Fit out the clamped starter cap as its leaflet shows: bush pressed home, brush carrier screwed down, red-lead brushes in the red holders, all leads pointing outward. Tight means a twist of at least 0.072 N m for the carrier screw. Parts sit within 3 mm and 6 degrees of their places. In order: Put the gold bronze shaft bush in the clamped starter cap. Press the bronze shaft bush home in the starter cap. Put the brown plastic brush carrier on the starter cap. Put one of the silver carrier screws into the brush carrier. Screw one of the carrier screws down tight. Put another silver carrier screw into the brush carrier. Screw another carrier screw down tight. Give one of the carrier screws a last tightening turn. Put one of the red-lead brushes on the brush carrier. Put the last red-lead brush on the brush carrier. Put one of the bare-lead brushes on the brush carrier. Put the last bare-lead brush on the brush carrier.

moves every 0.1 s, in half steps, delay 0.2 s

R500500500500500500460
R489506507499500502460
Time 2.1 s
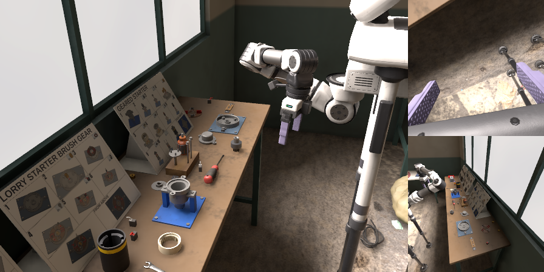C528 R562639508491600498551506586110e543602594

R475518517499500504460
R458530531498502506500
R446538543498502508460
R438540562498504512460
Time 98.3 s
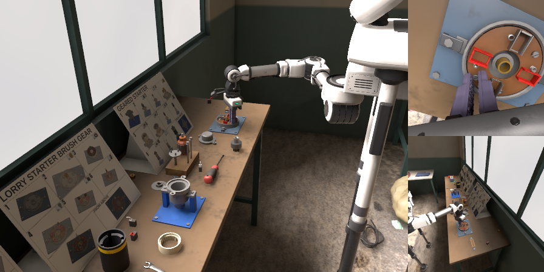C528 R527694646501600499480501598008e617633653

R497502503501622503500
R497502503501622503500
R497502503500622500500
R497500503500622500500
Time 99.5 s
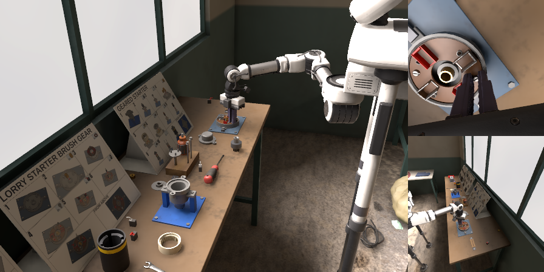C528 R527694646500600499564499424008e616625652

hold
hold
R500500500500500500500
hold
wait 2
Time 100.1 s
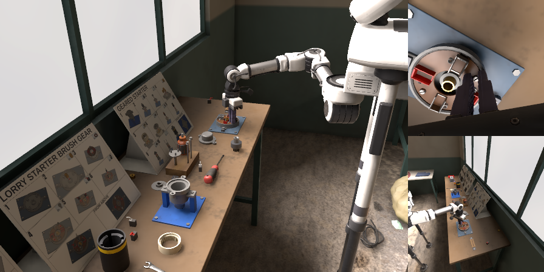C528 R527694646501600499542499409008e616623652

R500500500500500500505
hold
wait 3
R497500501501468503500
R497498501501420503500
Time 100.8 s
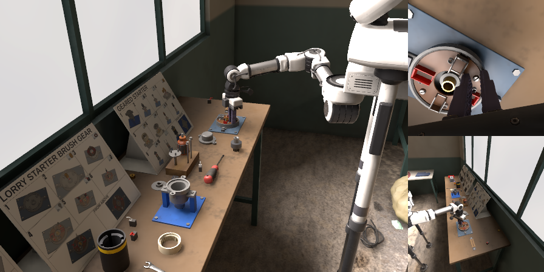C528 R527694646501600499542499409013e616623652

R499498502500390500500
R499500502500380500500
R500500500500378500500
R500500500502378501500
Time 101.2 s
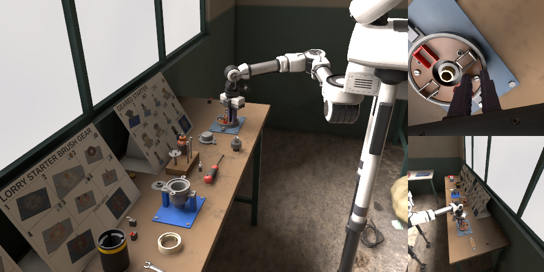C528 R526694647500600499579500438013e616625652

R500500500502380501500e501518503
R500502500500380500500
R500500500500378500500
R500500500500378500500
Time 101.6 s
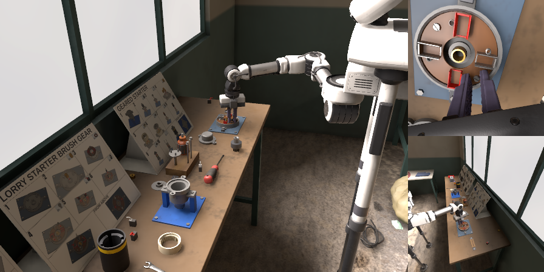C528 R526694647500600500598500521013e617628653

R500500500503378499500
R500500500502380501500
R500500500500380500500
R500500500500378500500
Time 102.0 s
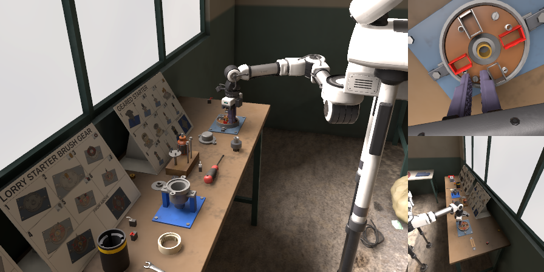C528 R526694647500600500546500589013e617631653

R498500499500378500500
R500500500500378500500e497514501
R500500500501378498500
R500502500500380500500
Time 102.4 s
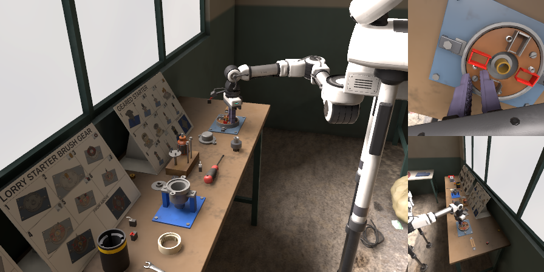C528 R526694647499600500461500592013e617632653

R500500500500380500500
R500500500500378500500
R500500500502378501500
R500500500500378500500
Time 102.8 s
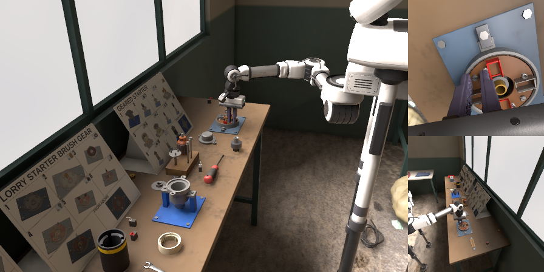C528 R526694647500600499404500529013e617635654

R500500500500378500500
R500500500500380500500e502510501
R500502500500380500500
R500502500501380498500
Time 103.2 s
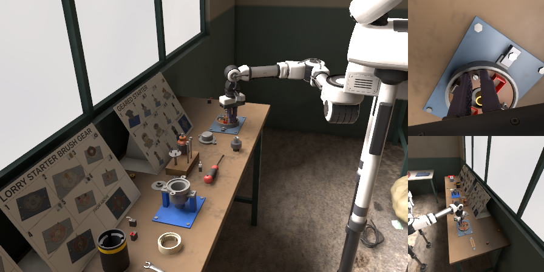C528 R526694647499600499417499444013e617636654

R500502500502408501500
R500502500502456501500
hold
hold
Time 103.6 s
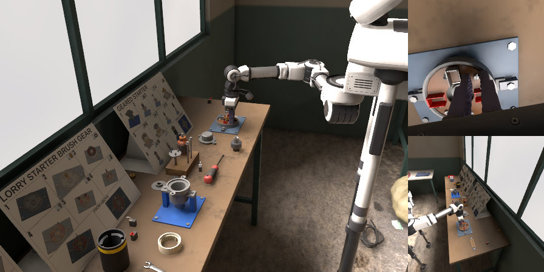C528 R526694647499600499483499402013e617637654

R502502501500500500497
hold
hold
R500502500501502498497
hold
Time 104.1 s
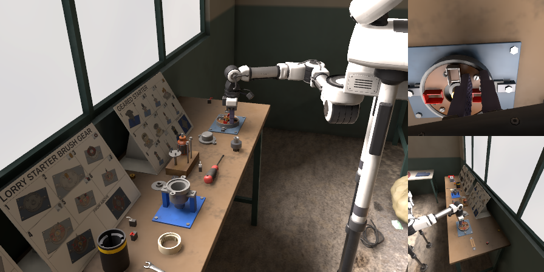C528 R526694647499600499488499401013e617637654

R499502502500500500500
R499502502500510500500
R499502502500554500500
R499502502500598500500e500500500
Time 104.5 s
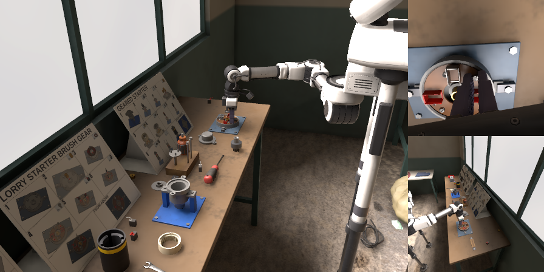C528 R526694646500600499487499401008e617637654

R499502502500618500500
R499502502500622500500
R500502500500622500500
R500502500500624500500
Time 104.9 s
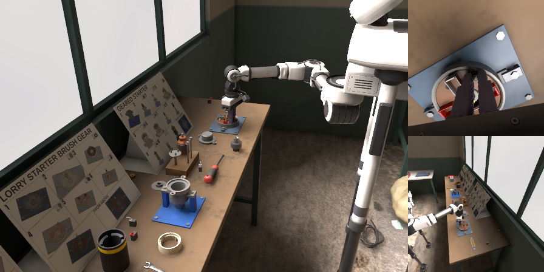C528 R526694647500600499436499423008e617637654

R500502500500624500500e500496500
R500502500502622501500
R498502499502620501500
R498502499499620502500
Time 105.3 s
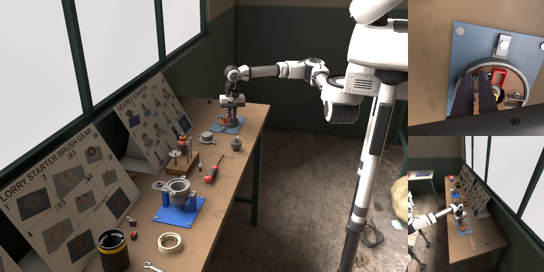C528 R527694647500600499400500502008e617635654

R497502501499622502500
R497502501499622502500e500500500
R497502501500622500500
R496502501499622502500
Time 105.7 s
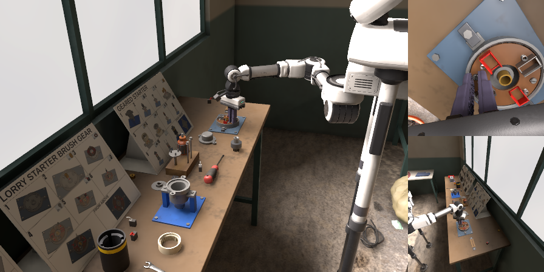C528 R527694647500600500437500578008e617633653

R496502501501622503500
R495502503502620501500
R497502503500620500500
R497502503499622502500
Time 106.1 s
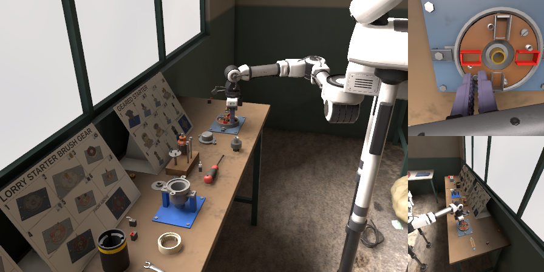C528 R527694646500600499520501598008e617632653

R497502503501622503500
R497502503502622501500
R497502503502622501500e496494499
R497502503500622500500
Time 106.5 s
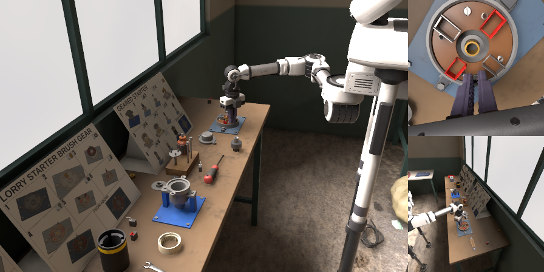C528 R527694646500600499588501547008e617630653

R499502504500622500500
R499502504502620501500
R499500504502620501500
R499500504500610500500
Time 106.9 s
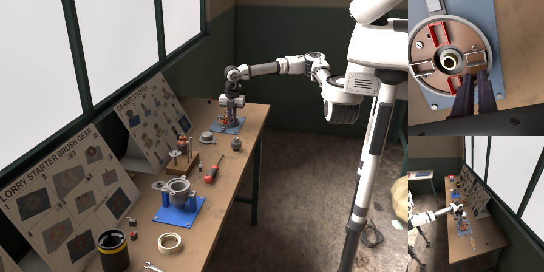C528 R526694646500600498592499462008e616628653

R499500504500568500500
R499500504502526501500
hold
hold
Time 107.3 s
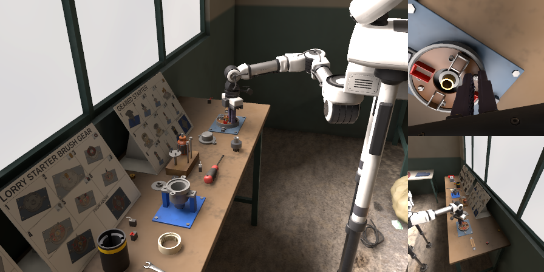C528 R526694646500600499544499410008e616624652

R500500500500500500500
hold
hold
hold
R500500500500500500506
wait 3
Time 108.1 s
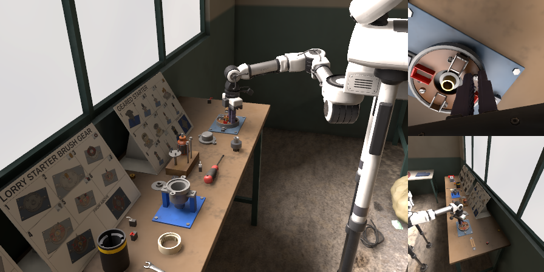C528 R526694646500600499542499409008e616624652

R500500500500494500500
R499500502500454500500
R499498502502408501500
R499498502502384501500
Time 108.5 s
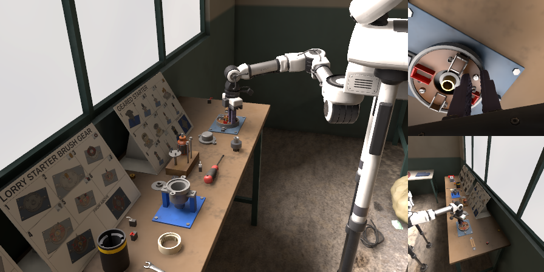C528 R526694646500600499543499410014e616624652

R500500500500380500500
R500502500500378500500
R500500500500378500500
R502500501503378499500e501518503
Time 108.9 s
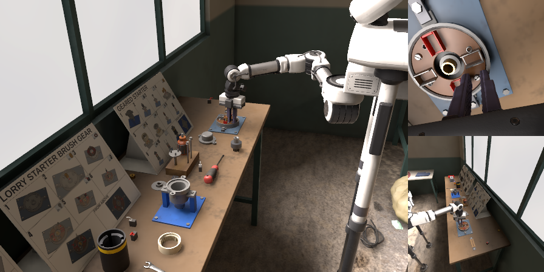C528 R526694647500600499593500463014e617626653

R500500500502378501500
R500500500500378500500
R500500500500380500500
R500500500500380500500
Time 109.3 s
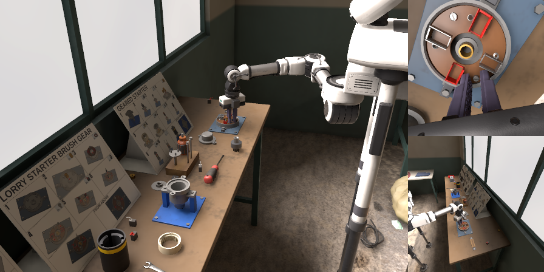C528 R526694647500600500587500549014e617630653

R500500500500378500500
R499500502502378501500
R500500500502378501500
R500500500501380498500
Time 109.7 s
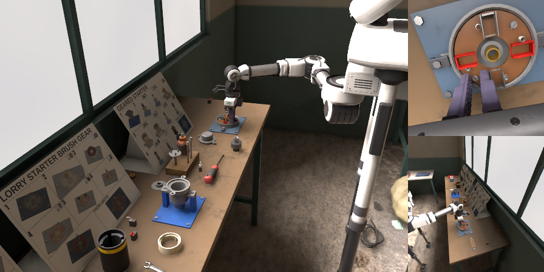C528 R526694647500600499518501598014e617632653

R500500500501380498500
R500502500500378500500e497516501
R500502500500378500500
R500500500500378500500
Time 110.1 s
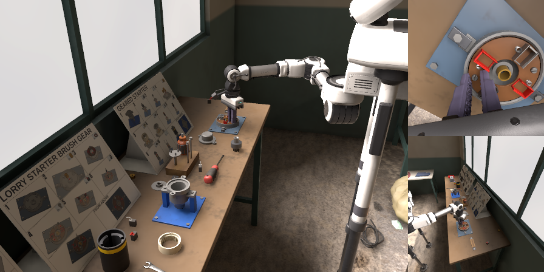C528 R526694647500600500436500577014e617633653

R500500500500378500500
R500500500500378500500
R500500500500380500500
R500500500500380500500
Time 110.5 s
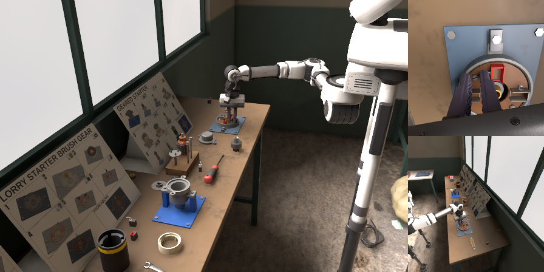C528 R526694647499600500401499510014e617635654

R500500500500378500500
R500502500503378499500
R500502500502384501500e496514501
R501502498500422500500
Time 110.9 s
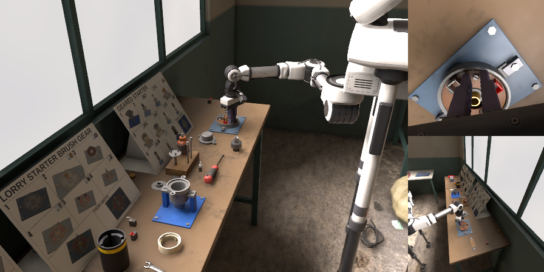C528 R526694647499600499437499423014e617637654

R500502500
hold
hold
R500502500500500500497
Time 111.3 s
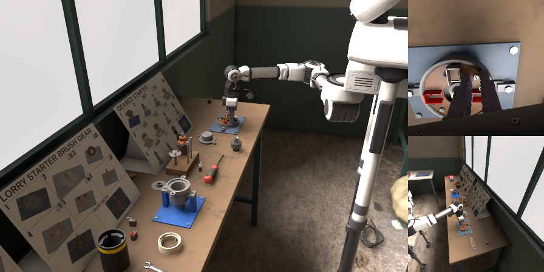C528 R526694647499600499488499401014e617638654

hold
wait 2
R500502500501502498497
hold
R501502503500500500497
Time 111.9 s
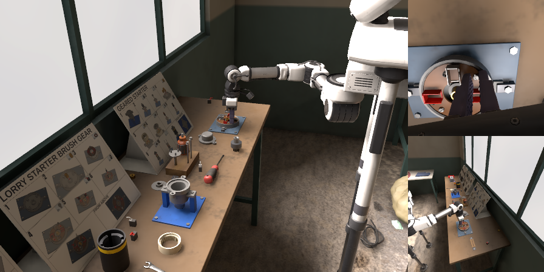C528 R526694647499600499489499401011e617638654

hold
R499502502502506501500
R499502502502546501500
R499502502500592500500
